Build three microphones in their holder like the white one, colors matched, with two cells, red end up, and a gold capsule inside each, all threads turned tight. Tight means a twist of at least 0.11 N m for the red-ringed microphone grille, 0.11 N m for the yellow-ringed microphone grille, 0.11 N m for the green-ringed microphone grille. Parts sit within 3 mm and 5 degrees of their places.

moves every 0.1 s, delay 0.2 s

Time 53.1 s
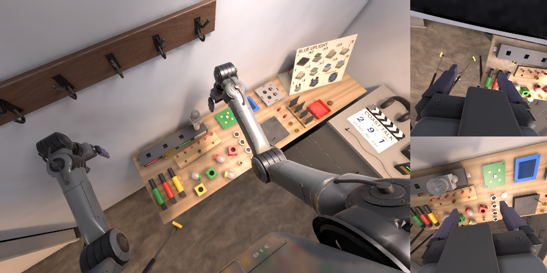C569 R519685363500600500585500552094e553643279 L382685293500600500585500552094e434636219

hold
R499500494501499501500 L508500501
R499500485502498501500 L520500502501500500500
R499501478503497502500 L534501503501500501500
R498500476504497502500 L544501505501500501500
R498500476504497502500 L549500506502500501500
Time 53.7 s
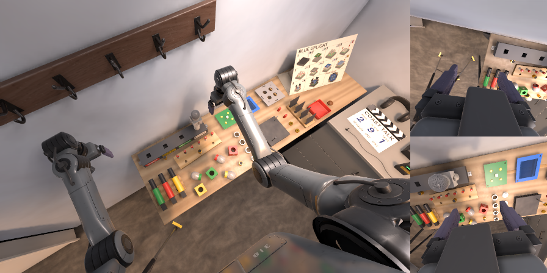C569 R518685357498600503584500555094e554646273 L391685294499600501585500552094e439639217

R498500476503496503500 L551500506502500501500
R498500476503496503500 L551501506502500501500
R498500476503497503500 L550500507502500501500
R498500476503497503500 L550500506502500501500
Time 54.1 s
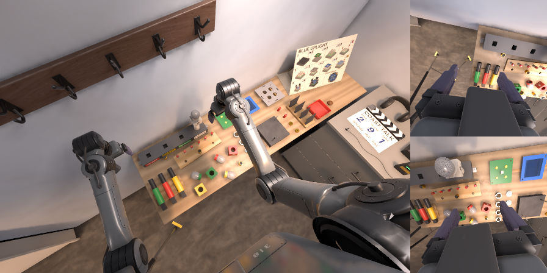C569 R517684346494599509581500559094e557650261 L413685297497600504585500553094e448644211

R497500476504497502500 L550500506502500501500
R497500477503497502500 L550500506
R498500479503497503500 L550500506501500501500
R498500485 L550500506502500501500
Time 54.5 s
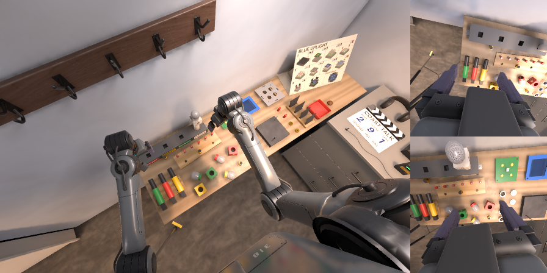C569 R516684335490599513578500563094e561652249 L436685299496600507585500553094e453647208

L550501506502501501500
R500500500500499500500 L543500506502500500500
L533499505502500500500
L520500502
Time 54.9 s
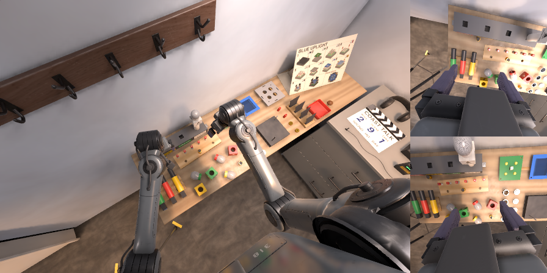C569 R516684332488598515577500564094e562652244 L457685302494599510585500553094e456647208

L508500501
hold
hold
hold
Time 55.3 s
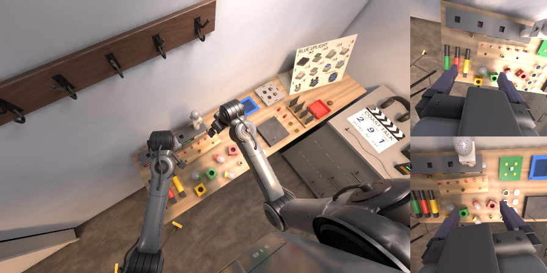C569 R516684332487598515576500565094e562652244 L462685303494599510585500552094e457647208

B500501503
B501505512
B501509525
R498500499 B501513537
B501517547
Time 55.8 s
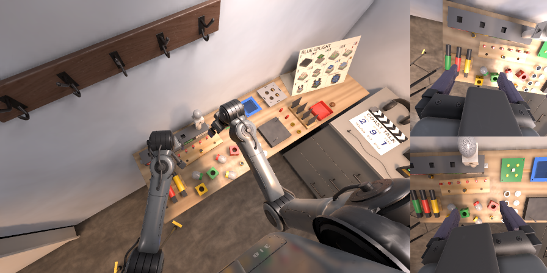C569 R512684331487598515575500566094e559652245 L459685301494599510584500554094e456647206

B502521556
B502524564
B502526569
B501527573
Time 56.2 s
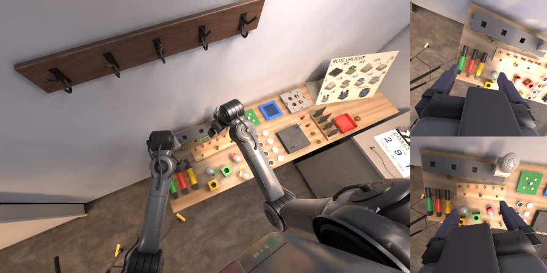C569 R509683330486598514572500569094e561651246 L458684298493599510582500558094e459646203

B501527575
B501527574
B502527571
B502525567
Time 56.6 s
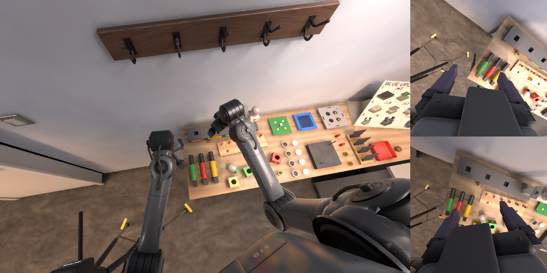C569 R507685333487598514572500569094e559653249 L455686301493599510582500558094e457647206

B501522561
B501519552
B501516543
B501512532
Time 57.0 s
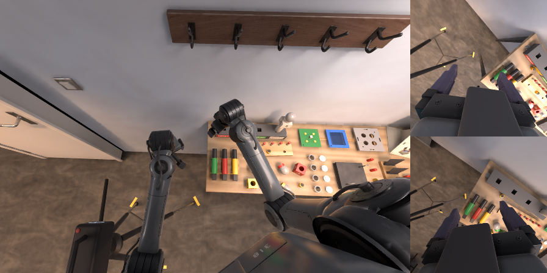C569 R510682329487598514574500568094e560650244 L458683297494599510583500556094e457644203

B501507521
hold
hold
hold
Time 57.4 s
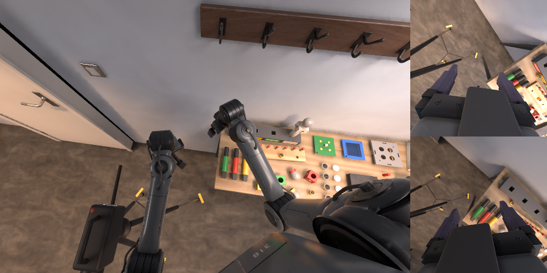C569 R516683330487598515576500566094e564651244 L463684301494599510585500553094e460646207

hold
hold
R500502500 L500502500
R500508500e500508500 L500508500e500508500
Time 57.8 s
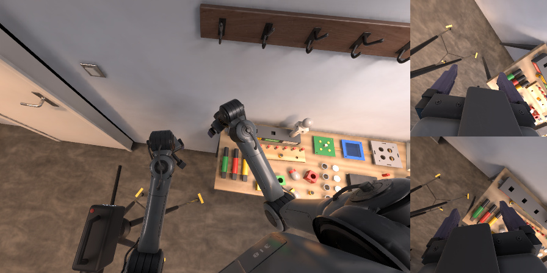C569 R517683330487598515576500565094e564651244 L464684301494599510585500553094e460646207

R500516500e500517500 L500516500e500517500
R500522500e500521500 L501522500e500521500
R500524500e501520499 L501524500e501521499
R500523500e501520499 L500523500e501520499
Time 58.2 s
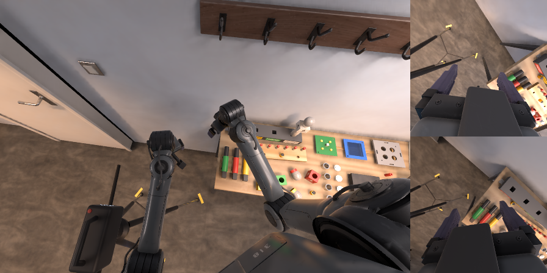C569 R516687329487598515576500565094e562655243 L463688300494599510585500553094e458649206

R500520500e500520500 L500520500e500520500
R500514500e499520501 L500514500e499520501
hold
hold
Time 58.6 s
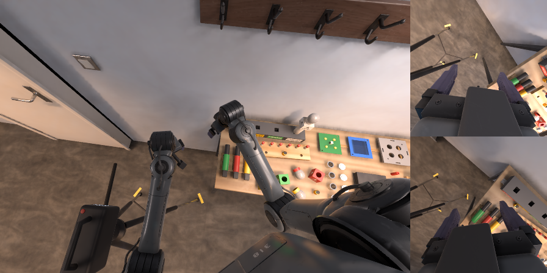C569 R519686330487598515575500566094e567653243 L466687300494599510584500554094e463648205

hold
hold
hold
hold
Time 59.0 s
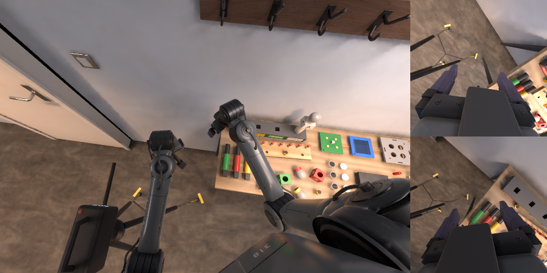C569 R515682327487598515575500566094e563650241 L463683297494599510584500554094e459645203

R499499503502498500500
R495498508505494499500
R489497515509489498500
R484495521514483497500
R478493524517476497500
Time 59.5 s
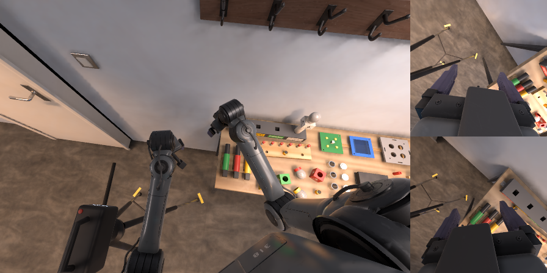C569 R514682330487597519571495571094e565650244 L463684297494599510584500554094e459645203

R471493523519471496500
R465495519521466496500e523496529
R463499511521461496500e526493532
R463506499518456495500e527490532
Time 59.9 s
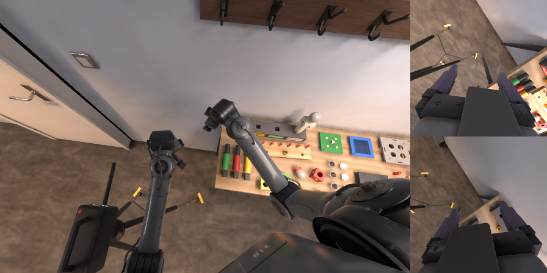C569 R502679340481590539538470588094e574649255 L462683297494599510584500554094e459645203

R468516486515453494500e529486533
R481527474510452493500e531482534
R498536463504452492500e532479534
R518542456498454490500e532476532
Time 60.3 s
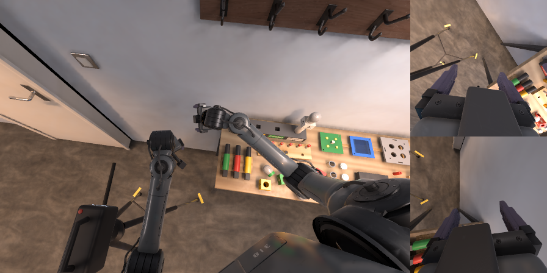C569 R487684337460582541474447581094e586643270 L462683297494599510584500554094e459645203

R540545452493457489500e531473530
R560542452488461488500e531470527
R575535455484467487500e528470524
R583525459482474486500e525470521
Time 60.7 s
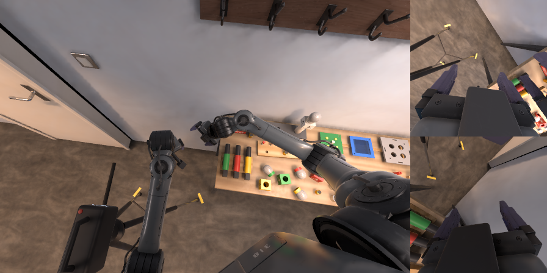C569 R499702318456589507422458546094e600631284 L463683297494599510584500554094e459645203

R584515464481480487500e522472517
R579505470481485488500e519475513
R569498475483490489500e515478511
R555494481486493491500e512482508
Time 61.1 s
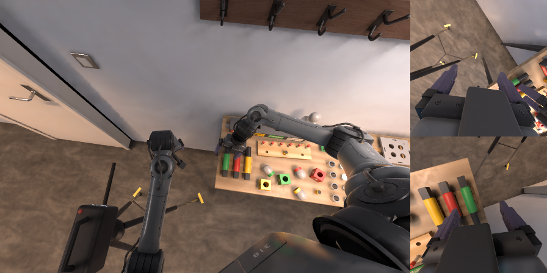C569 R535712301478593470403484521094e611619291 L463683297494599510584500554094e459645203

R540493487490496494500e508488505
R524495492494498496500e504493502
R510498496497499498500
hold
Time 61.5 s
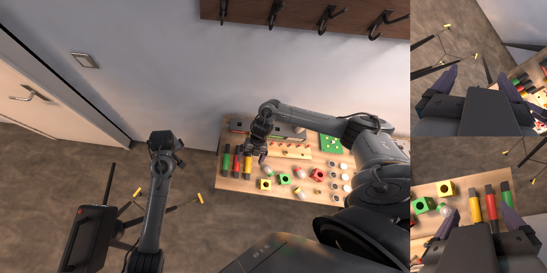C569 R557709294492587452401499514094e615612293 L463683297494599510584500554094e459645203

hold
hold
R500500500500500500460
R500500500500500500460
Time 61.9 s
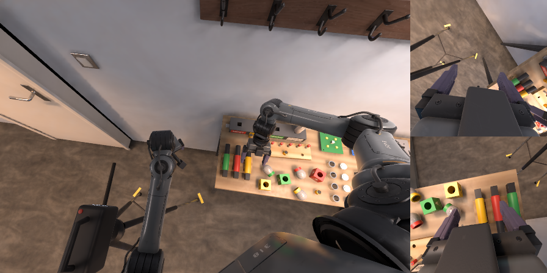C569 R558709294493587451401500513094e615613293 L463684297494599510584500554094e459645203

R500500500500500500460
hold
hold
R500500500500500500464
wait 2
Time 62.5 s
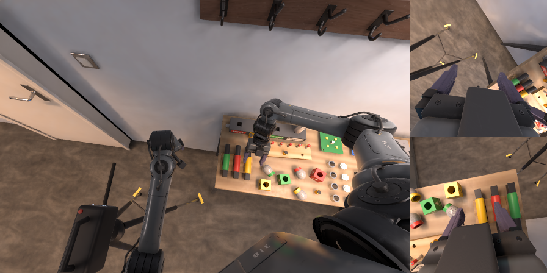C569 R558709294493587451401500513055e615613293 L463684297494599510584500554094e459645203

R500501500
R500510500e496501503
R500522500e491502507
R499531500e486506507
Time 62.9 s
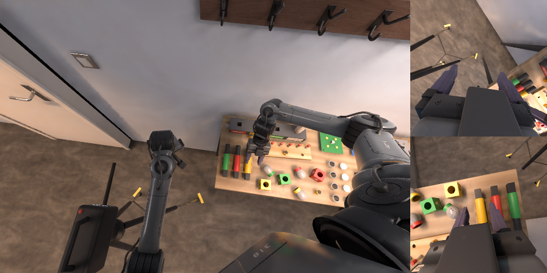C569 R559711294494587450401500513048e614613294 L463684297494599510584500554094e459645203

R500536500e483512502
R500534500
R500528500
R500524501
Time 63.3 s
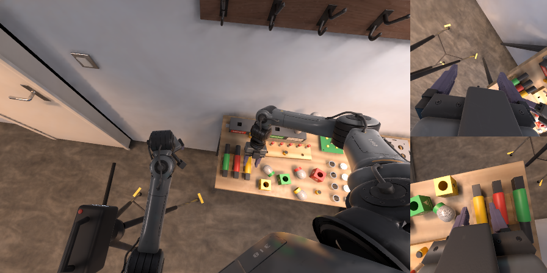C569 R559726293493586450401500513048e607618295 L463683297494599510584500554094e459645203

R500521500
R500513500
R500505500
hold
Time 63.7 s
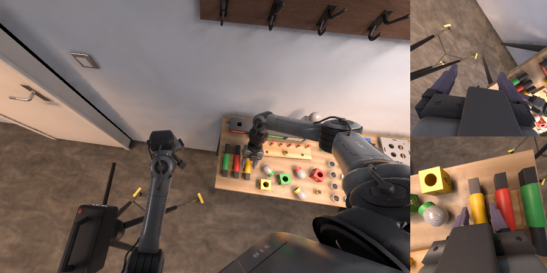C569 R558734294493587450401500513048e601622294 L462683297494599510584500554094e459645203

R500500500501500500481
hold
L500500500
hold
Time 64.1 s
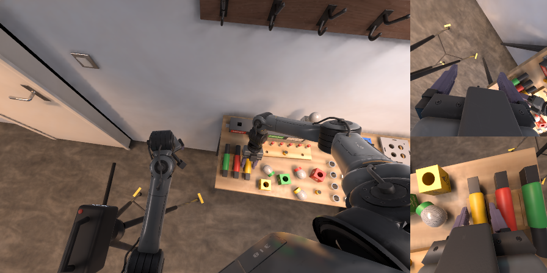C569 R559735294493587451401500513047e602622294 L463683297494599510584500554094e459645203

hold
hold
R500500500500500500493
R500500500500500500504
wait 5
R500488501
R501477503502500499500
R505478511508500498500
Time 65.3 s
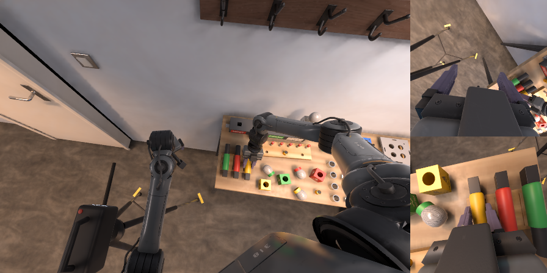C569 R558734294493587451401500513034e603621294 L462683297494599510584500554094e459645203

R506485518513500498500
R507490521516501498500
R507492523517501498500
R507493524517500498500
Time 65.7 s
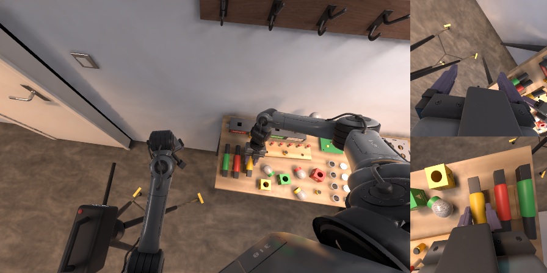C569 R560726299496593465401500513034e613614294 L463683297494599510584500554094e459645203

R507493523517500497500
R508492523517500497500
R508492523517500498500
R508492523518501498500
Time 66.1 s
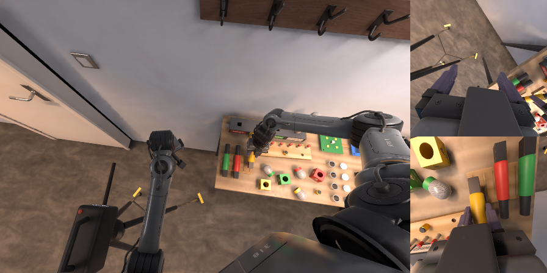C569 R563722310499600490401501514034e620608293 L463683297494599510584500554094e459645203

R507491523518501497500
R507491523517500497500
R507491524517500498500
R508491523517501497500
